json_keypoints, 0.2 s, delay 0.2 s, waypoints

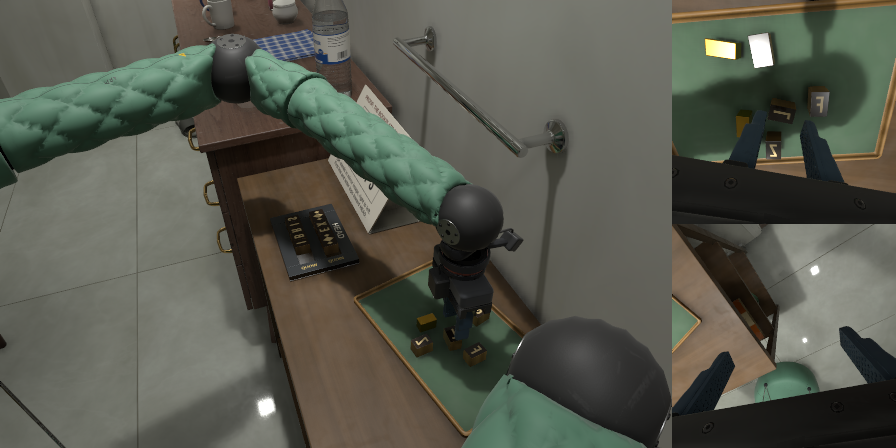R 869 -176 219, 0 0 -100, 0 -100 0, 110. L 887 181 62, 0 0 -100, 21 -98 0, 37. Camera 741 -351 711, -4 77 -64, 100 0 -7
{"right": {"points": [869.7, -175.7, 338.9, 869.5, -110.9, 218.7, 869.5, -240.9, 219.0]}, "left": {"points": [886.6, 181.3, 182.4, 892.5, 153.7, 62.3, 880.7, 209.2, 62.4]}}

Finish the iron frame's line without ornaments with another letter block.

{"right": {"points": [869.8, -175.7, 338.6, 869.7, -110.8, 218.5, 869.7, -240.8, 218.7]}, "left": {"points": [885.7, 182.5, 180.9, 891.8, 154.9, 60.9, 880.1, 210.4, 60.9]}}
